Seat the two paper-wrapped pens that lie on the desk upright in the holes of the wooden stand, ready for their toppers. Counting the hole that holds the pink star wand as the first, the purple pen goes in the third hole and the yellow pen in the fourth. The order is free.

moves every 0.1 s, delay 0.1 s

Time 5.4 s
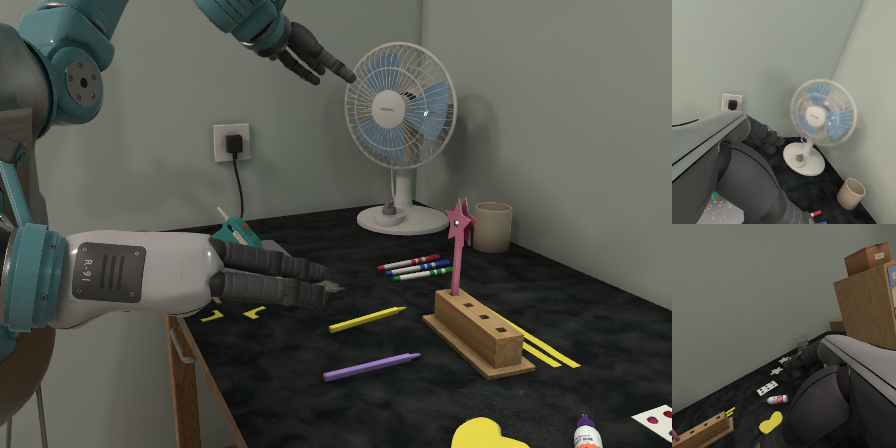C517 R488541357548542577588485454096t515488623i521606624m504606625e404574293 L503509472576556532539499408096t515512623i521394624m504394625e436451480

hold
Lm500502500
Li498500500m500519499
Li496500500m500544485
Li495500500m501555462
Lm502541456
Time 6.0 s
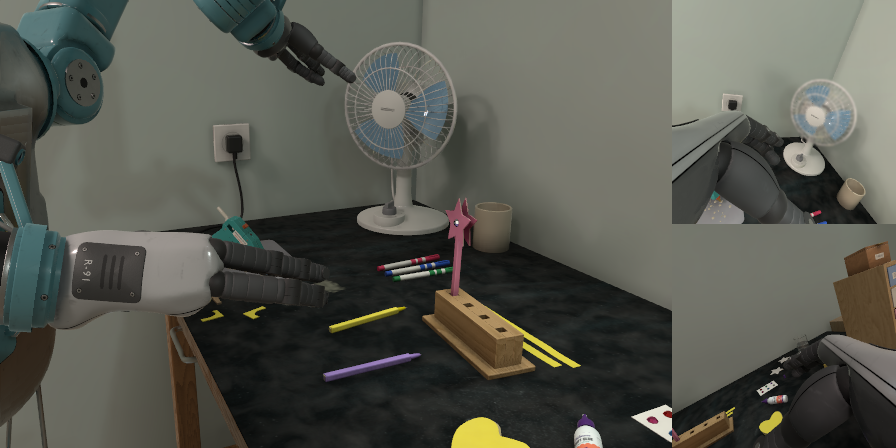C517 R488541357548542577588485454096t515488623i521606624m504606625e404574293 L503509472576556532539499408086t515512623i518395624m504428617e436451480

Li498500500m502518469
L500500500m501504487
Lm500501493
Li499501500m500500495
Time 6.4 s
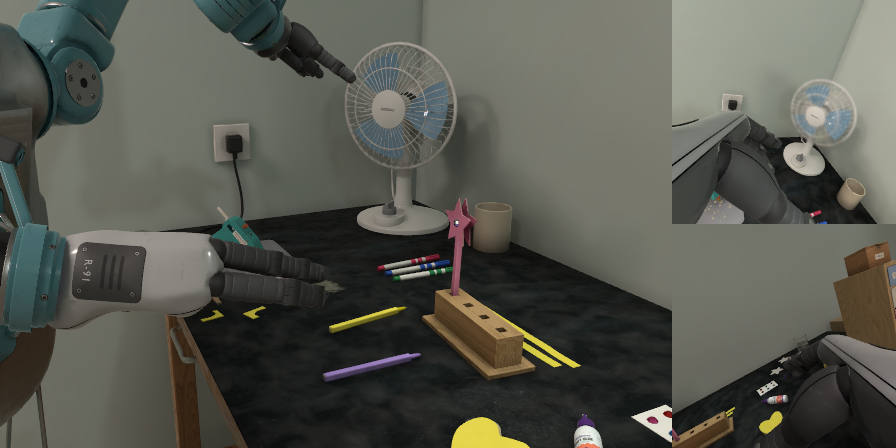C517 R488541357548542577588485454096t515488623i521606624m504606625e404574293 L503509472576556532539499408072t515512623i516395624m506456579e436451480

L499502504499499500500t500494501i499506501e501505507
L498505509497496500500t500489501i500511501e501510513
L496511519494493499500t500488501i500514498
L494518528490490499500t500489499i500513493
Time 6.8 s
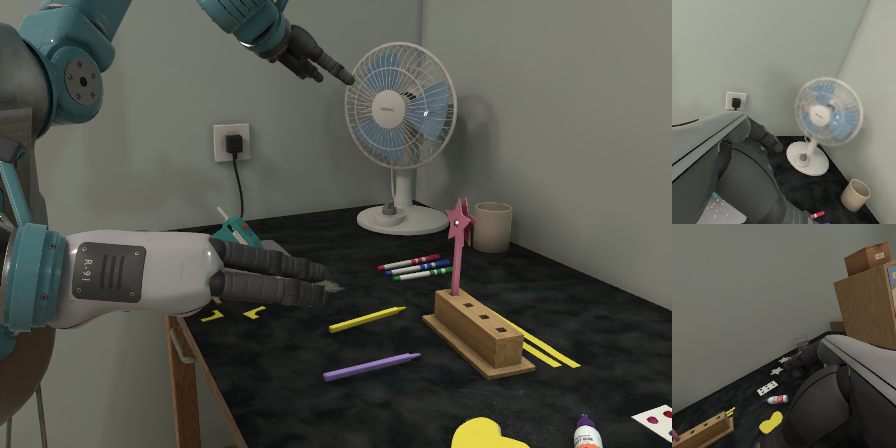C517 R488541357548542577588485454096t515488623i521606624m504606625e404574293 L502510475575557533543496410059t515504624i515404625m506456574e436453483

L492526534487487499500t500489493i500513485
L490534538485484500500t500488486i501512485
L490542535484483501500t500489484i501510490
L490548528484485502500t501491488i502510496
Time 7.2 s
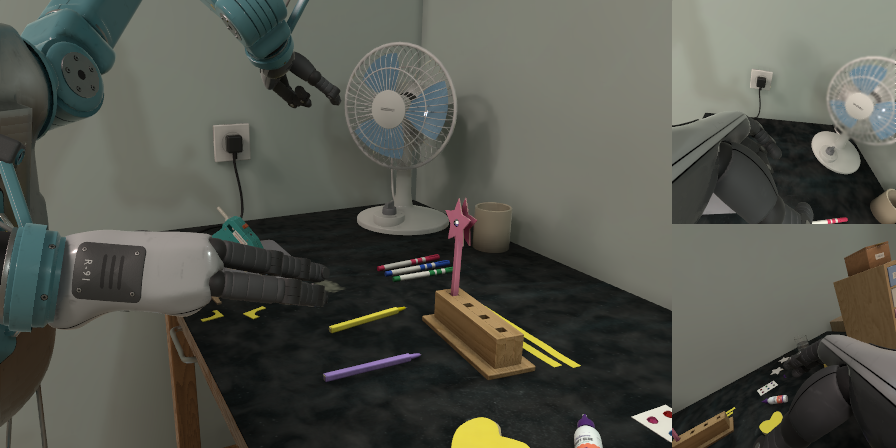C517 R488541357548542577588485454096t515488623i521606624m504606625e404574293 L498523490568564535560479423034t516488615i516423609m506456574e432462493

L491553519485487503500t501489494i501510499
L492556511486489505500t501490498i501505500
L494557500487491507500t501490499i500505500
L497556491488493507500t500501499i501502499
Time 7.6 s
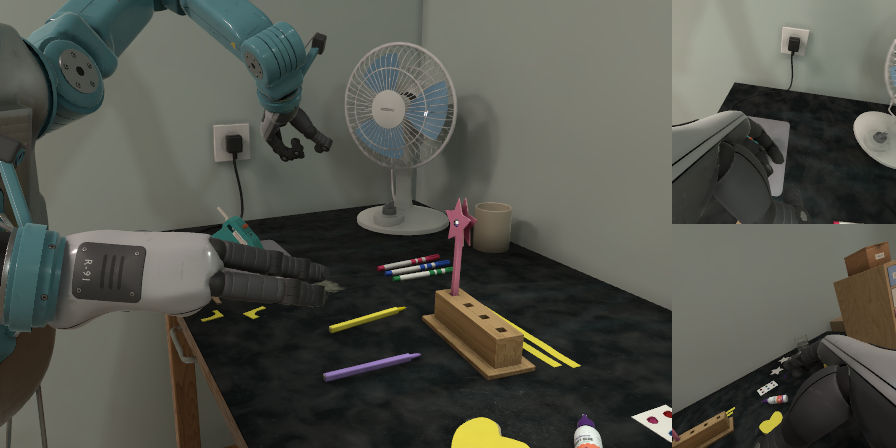C517 R488541357548542577588485454096t515488623i521606624m504606625e404574293 L495547497558575532574468441017t517476606i517432608m506456574e433472501

L501553481489495507500t500496498i501509496m500500497
L504549472491498508500t500502500i500501500m500501500
L508541465493501509500t500498501m500500501e531570507
L511532462496503508500t500498501
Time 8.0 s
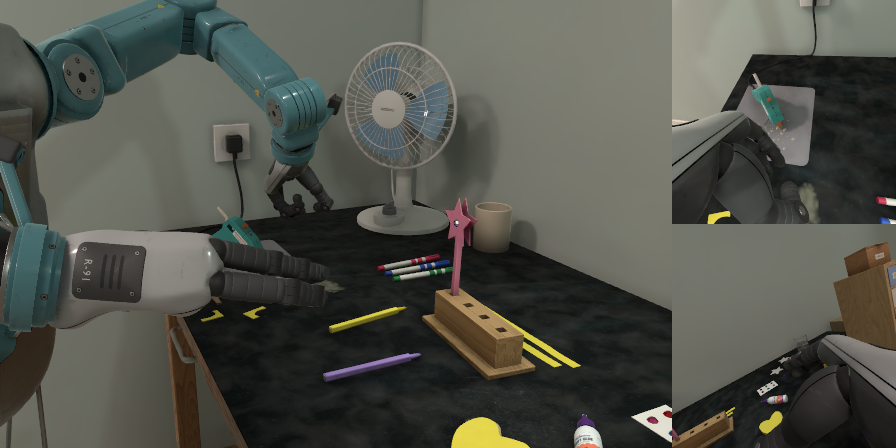C517 R488541357548542577588485454096t515488623i521606624m504606625e404574293 L495569487547585523581469450012t517474605i518437606m506457573e445489504

L512524465498503506500t501494498i501506498m500500499e520589494
L510515474500503504500t501498500i500500501m500500501e518555488
L510507480502505502500i500499501m500500501e519520487
L509505484503505501500t500501501m500500501e518504489
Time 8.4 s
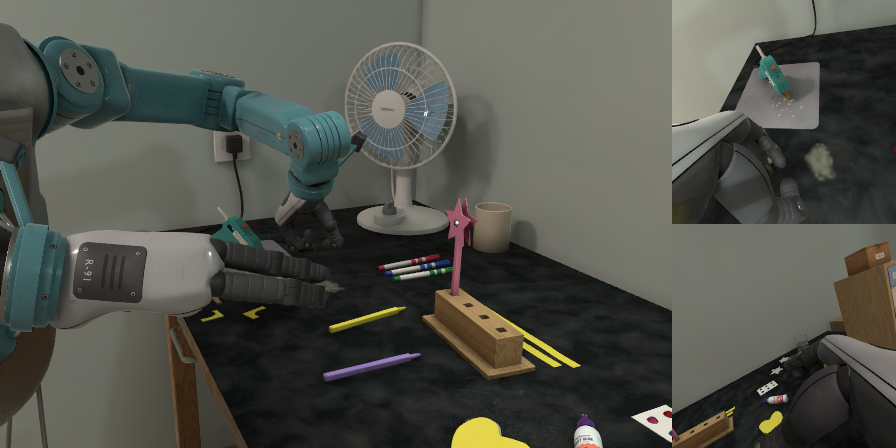C517 R488541357548542577588485454096t515488623i521606624m504606625e404574293 L499578474540589519581475447008t518470605i518437607m506457574e454521503

L509504486503504501500e517502489
L508505486502504501500e516501489
L508505486502505501500e516501488
L511506484506507500500e522498483
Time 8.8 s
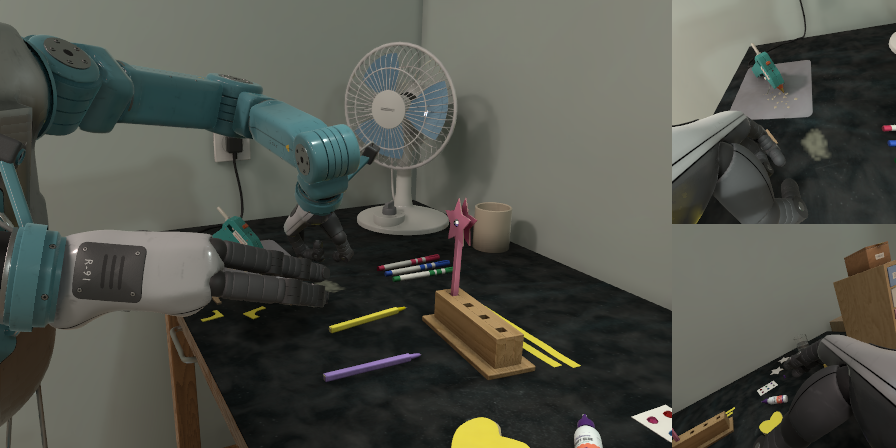C517 R488541357548542577588485454096t515488623i521606624m504606625e404574293 L503580468540589520577478441010t518471606i518435608m506457575e462523498

L516508482511510499500e529496476
L520508480514512498500e533495469
L521511482516513496500e531497467
L522515486519514493500e528501465
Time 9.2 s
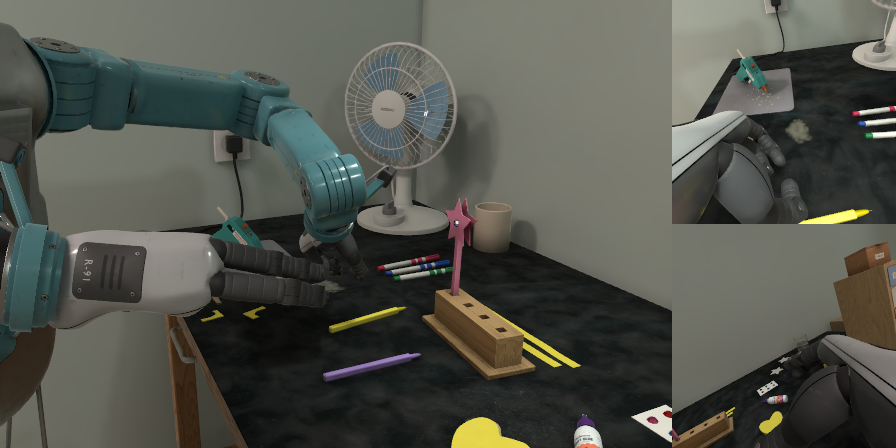C517 R488541357548542577588485454096t515488623i521606624m504606625e404574293 L510583460545585528567488427010t518471606i518435608m506457575e473521488

L519518491517512493500e523504467
L513518496512508494500e515503476
L507515499506504496500e509501485
L503511500e505500491
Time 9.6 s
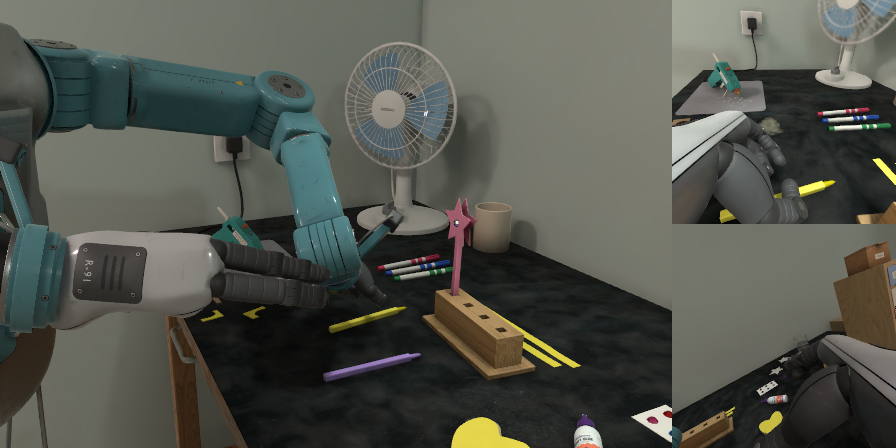C517 R488541357548542577588485454096t515488623i521606624m504606625e404574293 L518590457558573537555500416010t518471606i518435608m506457575e483522475

L501507500e502499496
L500503501500500500500
hold
L500500500
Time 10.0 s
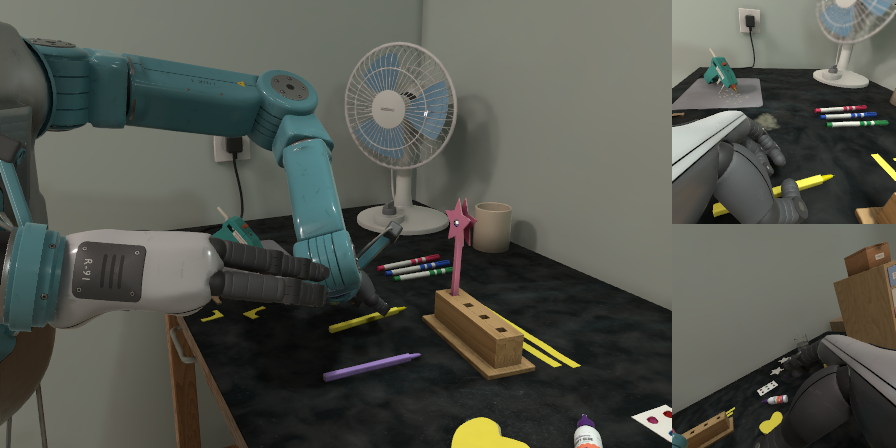C517 R488541357548542577588485454096t515488623i521606624m504606625e403573293 L518592458558572538554500416010t518471606i518435608m506457575e484522472

hold
L500501500
L500504500
L501506499
L501506499
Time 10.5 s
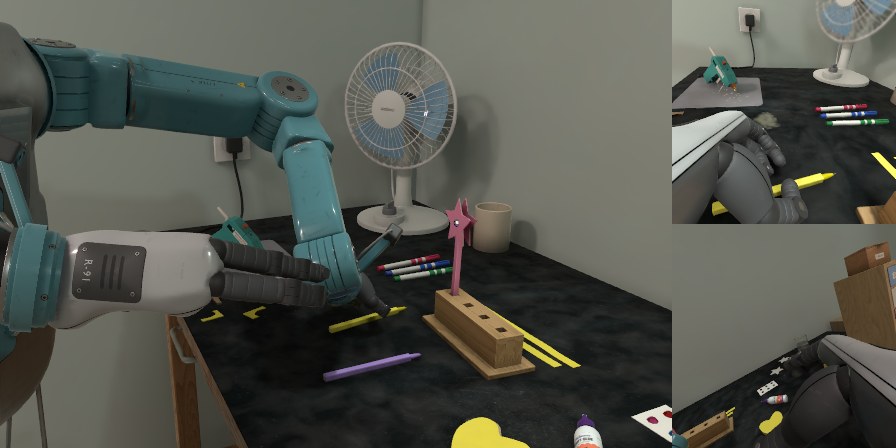C517 R488541357548542577588485454096t515488623i521606624m504606625e403574293 L519593458558572538554500416010t518471606i518435608m506457575e484522472

L500505500
L500506501
L500506500
L500506500
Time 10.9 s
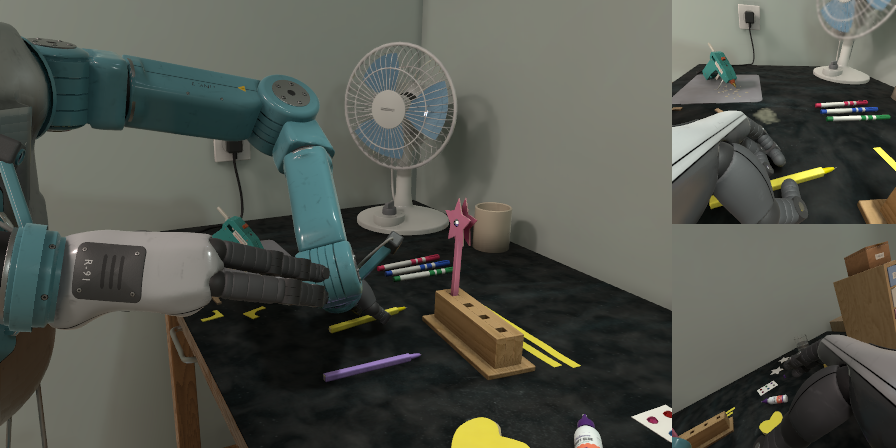C517 R488541357548542577588485454096t515488623i521606624m504606625e403573293 L519596458558572538554500416010t518471606i518435608m506457575e485524471

L500506500
L499506500
L500500500
hold
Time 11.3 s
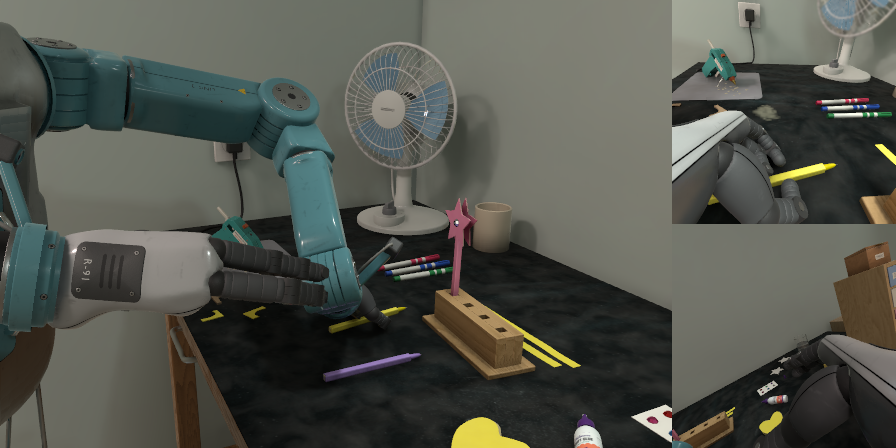C517 R488541357548542577588485454096t515488623i521606624m504606625e403573293 L519597458558572538554500416010t518471606i518435608m506457573e485525470

hold
hold
hold
Lm500499500
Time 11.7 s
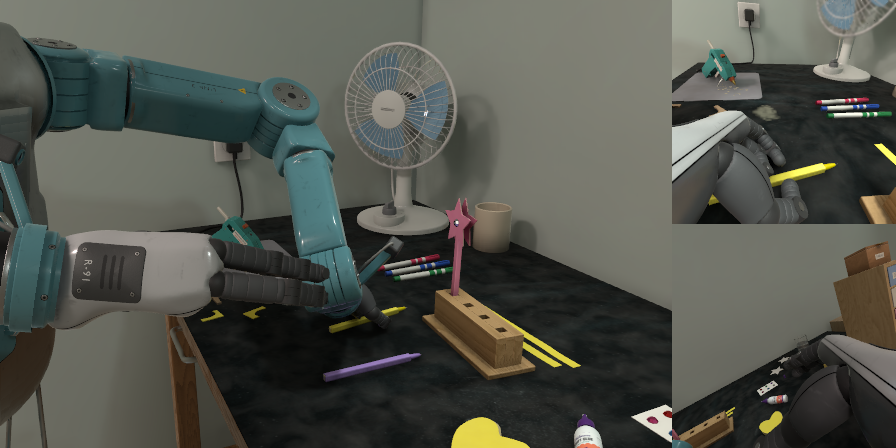C517 R488541357548542577588485454096t515488623i521606624m504606625e403574293 L519597458558572538554500416010t518471606i518435608m506457574e485525470

Lt500499500i500501500
Lt500495500i500505500
L499501500
Li501505500
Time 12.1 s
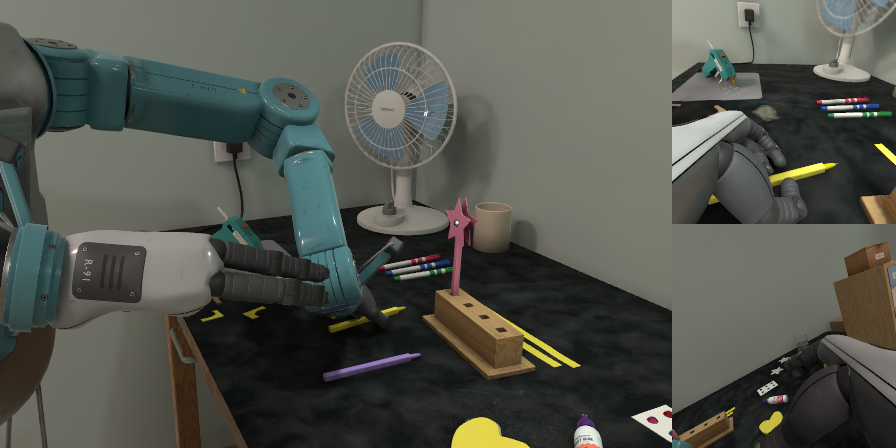C517 R488541357548542577588485454096t515488623i521606624m504606625e403574293 L519597458558572538554500416007t518469606i518438608m506456574e485525470

Lt500498500i501505500
Li501505500m500500501
Lt500498500i500505500
Lt500497500i500505500
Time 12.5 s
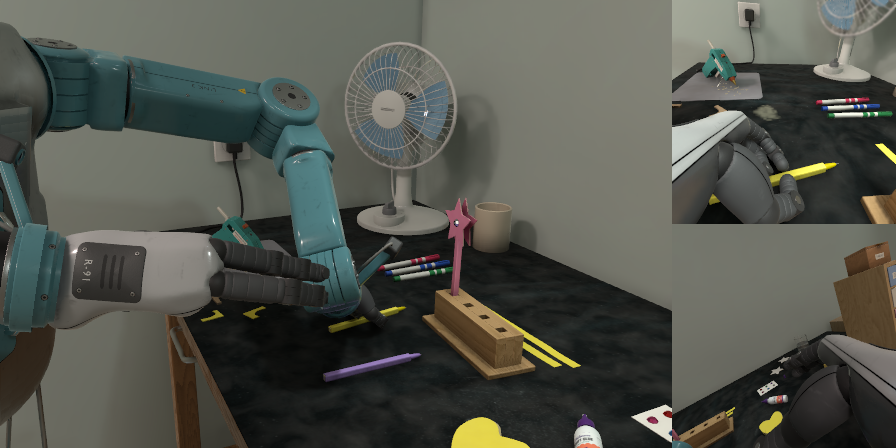C517 R488541357548542577588485454096t515488623i521606624m504606625e403573293 L519597458558572538554500416001t518465606i519444608m506456574e485525470

Lt500497500i500501500
Lt500501500i500501499
L501501500t500499498i501503497m500500499
Lt500497497i501506496m500500497
Lt500495497i501506497m500500497
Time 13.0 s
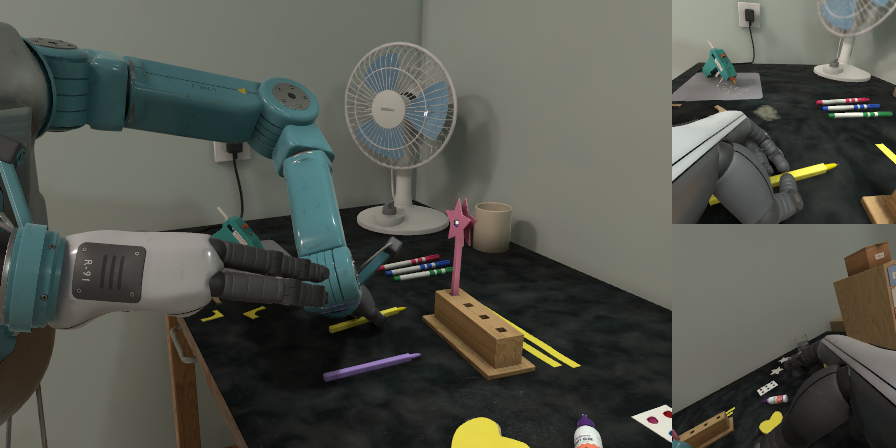C517 R488541357548542577588485454096t515488623i521606624m504606625e403574293 L519597458558572538554500416000t518465606i519445608m506456574e485525470

Li501505498m500500497
Lt501497499i501504499m500500497
Lt500498499i500503499m500500497
Lm500500497
Lt500497499m500500497
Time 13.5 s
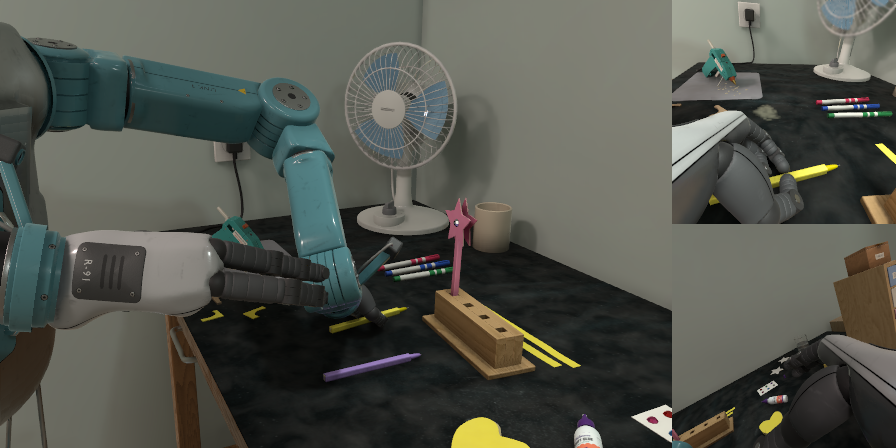C517 R488541357548542577588485454096t515488623i521606624m504606625e403574293 L519597458558572538554500416000t518465606i519446608m507456568e485525470

L500498500499500500500
L500495500498499500500
L501489498496495497500
L503483495492491494500m500500501
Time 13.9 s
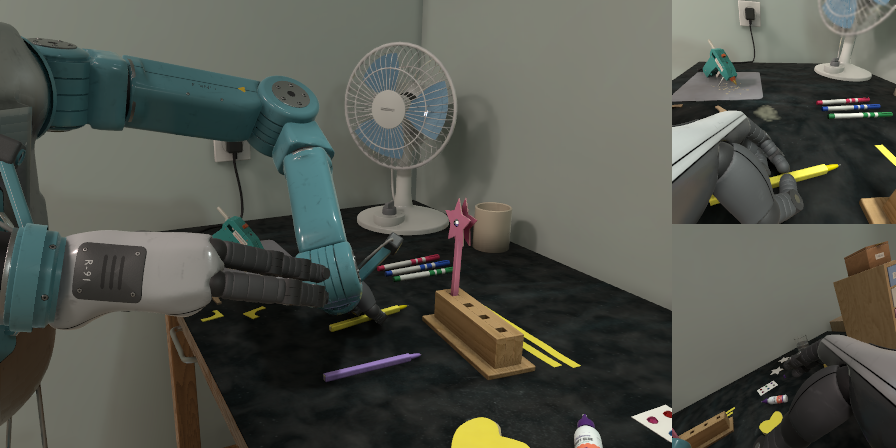C517 R488541357548542577588485454096t515488623i521606624m504606625e403574293 L519596457558573537556498417000t518465606i519446608m507456566e485524471

L506477491487485491500e499483507
L509473487481479487500e499479507
L511471482476474484500
L512471479473471483500
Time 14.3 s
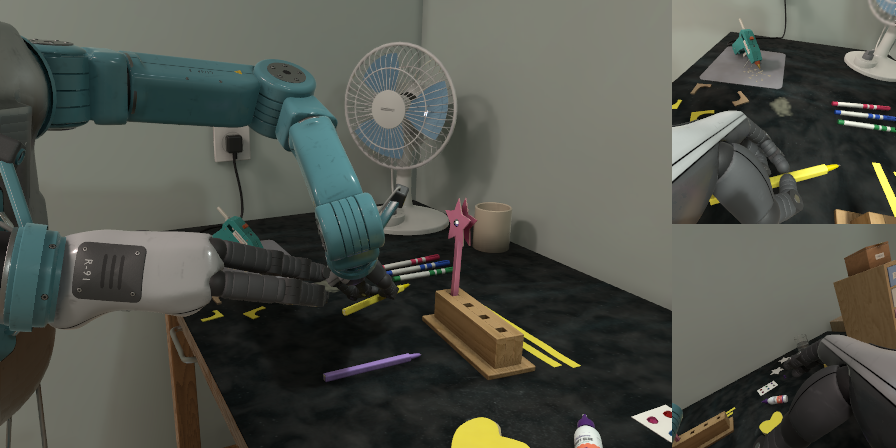C517 R488541357548542577588485454096t515488623i521606624m504606625e403573293 L522586453561571536572471437000t518465606i519446608m507456567e484518474

L513473478471469482500i501503498
L514475478470469482500t501496498i501504498m500500499
L514478478469470483500t501495498m500499498
L514480478469470483500t501495497i501505497m500500497
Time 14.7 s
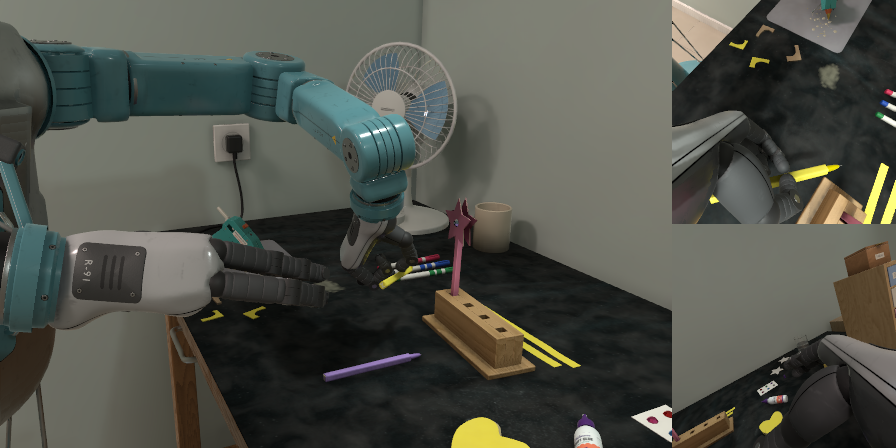C517 R488541357548542577588485454096t515488623i521606624m504606625e403573293 L527574443563570533576435493000t518465606i519446608m507456566e481514479

L513482478469470483500t501494497m500500497
L513485478469471483500m500500498
L513489479468471483500m500499499
L513491478468471483500
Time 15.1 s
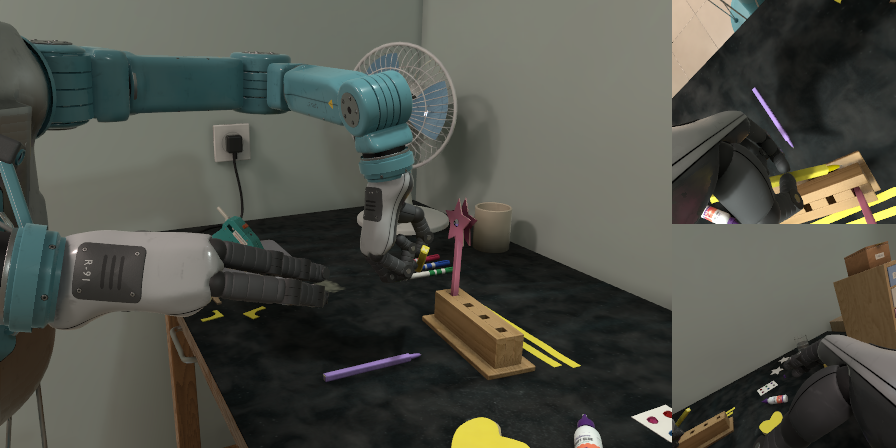C517 R488541357548542577588485454096t515488623i521606624m504606625e403573293 L533567433566568530547430554000t518465606i519446608m507456563e476513486

L513494478467471484500
L513496478466472485500
L514498480468474485500
L514500482471476487500
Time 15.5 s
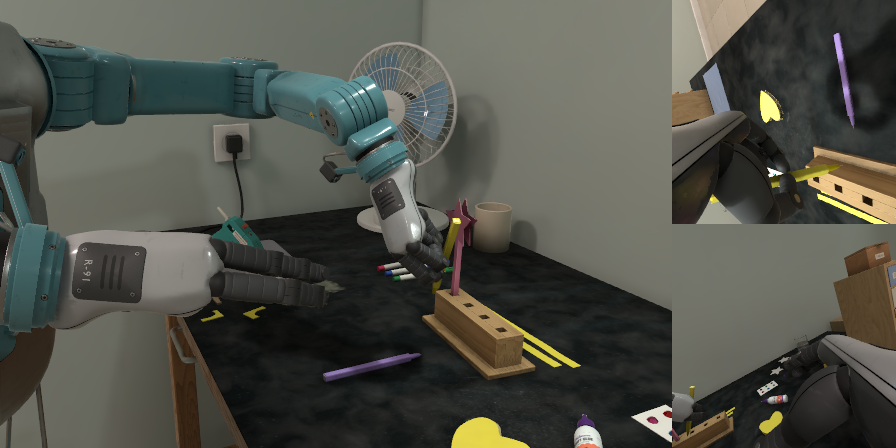C517 R488541357548542577588485454096t515488623i521606624m504606625e403573293 L539564424569567527501461592000t518465606i519446608m507455563e470515492

L515501487476481489500
L517503493482487492500
L519505499488491494500e499519497
L522506504492493496500e499521497
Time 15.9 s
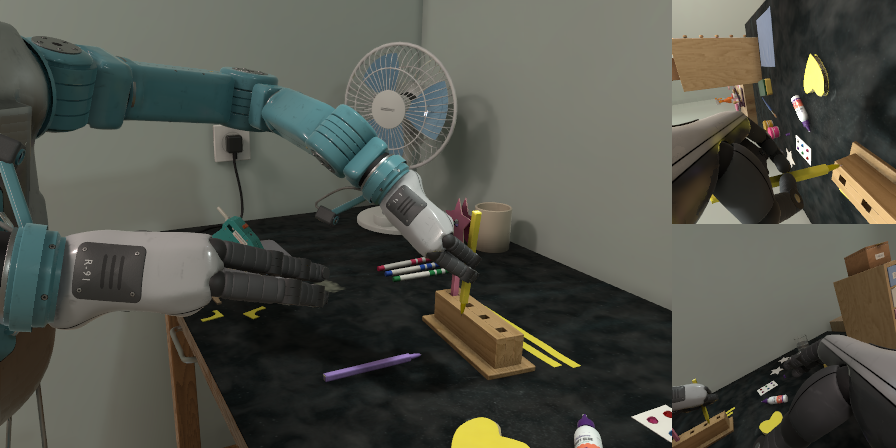C517 R488541357548542577588485454096t515488623i521606624m504606625e403573293 L546564420571566524473494596000t518465606i519446608m507455563e469520492

L522507508494495497500e500516496
L521505507495497498500t500497498i500503498e501511496
L516504506497497498500
L511503504498498499500t500498499m500501502
